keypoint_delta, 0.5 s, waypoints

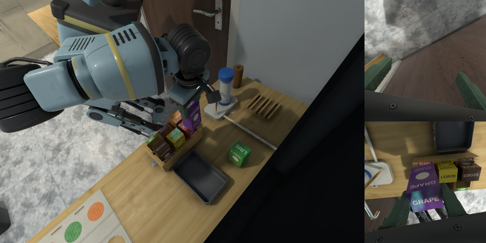R -37 399 333, -10 99 8, -63 0 -78, 49. L -126 768 1001, 0 100 0, -3 0 100, 110. Base. Camera 1399, -12 81 58, 99 15 0

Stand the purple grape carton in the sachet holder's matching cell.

R392516515507499494500499513 L500500500501499500501500500 B500500500
